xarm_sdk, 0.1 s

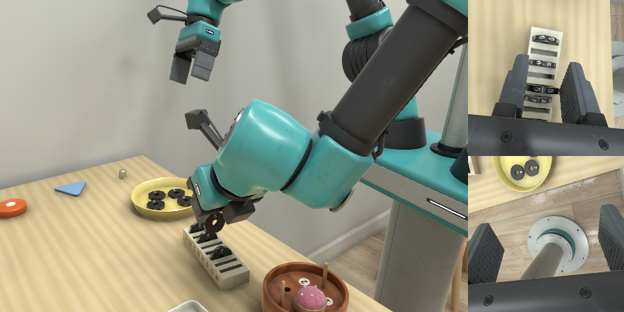R 489 -297 225, 39 26 -89, 5 -97 -26, 94. L 599 20 96, -3 -66 -75, -100 3 1, 33. Camera 854 498 399, -48 -79 -38, -86 51 3
right.set_servo_cartesian([488.6, -297.5, 224.8, -163.8, -22.6, -3.5])
right.set_gripper_position(850)
left.set_servo_cartesian([599.2, 20.1, 96.1, 179.3, -41.5, -91.4])
left.set_gripper_position(301)

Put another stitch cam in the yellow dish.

right.set_servo_cartesian([488.7, -297.6, 224.6, -163.8, -22.6, -3.5])
left.set_servo_cartesian([598.5, -29.7, 96.5, 179.1, -38.5, -91.2])
left.set_gripper_position(275)
